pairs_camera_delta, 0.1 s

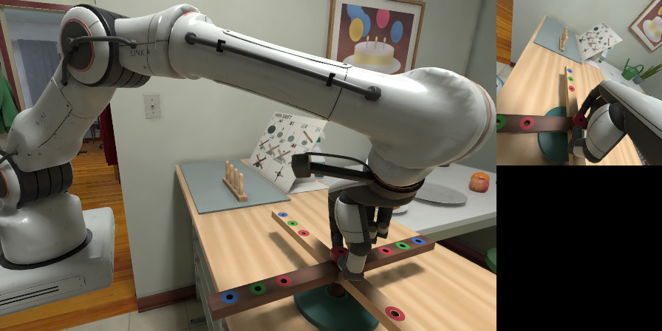R 162 165 446, -1 96 29, 13 -28 95, 15, tips 24 40 155, 25 92 157, 8 62 105, -14 57 94, -30 55 85. Base. Camera 367, 1 -96 -28

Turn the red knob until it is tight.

position x=+0 y=+1 z=-1 rotation rx=-0.1 ry=+17.7 rz=+5.3 grip=-15 thumb thumb_x=+0 thumb_y=+4 thumb_z=-2 index index_x=+1 index_y=-7 index_z=-3 middle middle_x=+0 middle_y=-1 middle_z=-5 ring ring_x=+0 ring_y=+0 ring_z=-4 little little_x=+1 little_y=+0 little_z=-4
